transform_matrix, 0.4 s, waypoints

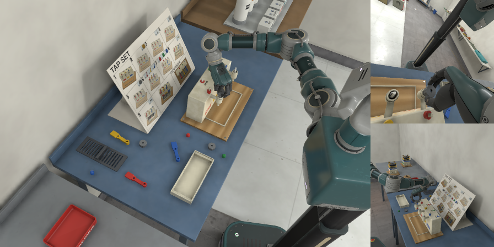R 350 -464 1004, -1 0 -100, -64 77 0, 26, tips 15 26 124, 24 66 126, 6 67 125, -10 43 56, -22 42 51. Base. Camera 469 510 2042, 1 -60 -80, -99 -11 7
matrix: -0.772 -0.636 -0.006 0.350 -0.636 0.772 0.000 -0.464 0.004 0.004 -1.000 1.004; gripper: 0.026; thumb: 0.015 0.026 0.124; index: 0.024 0.066 0.126; middle: 0.006 0.067 0.125; ring: -0.010 0.043 0.056; little: -0.022 0.042 0.051
base: 0.000 0.000 0.000

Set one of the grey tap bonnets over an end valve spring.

matrix: -0.772 -0.636 -0.006 0.349 -0.636 0.772 0.000 -0.464 0.004 0.004 -1.000 0.998; gripper: 0.011; thumb: 0.016 0.040 0.120; index: 0.022 0.058 0.124; middle: 0.006 0.061 0.123; ring: -0.011 0.043 0.056; little: -0.021 0.042 0.051
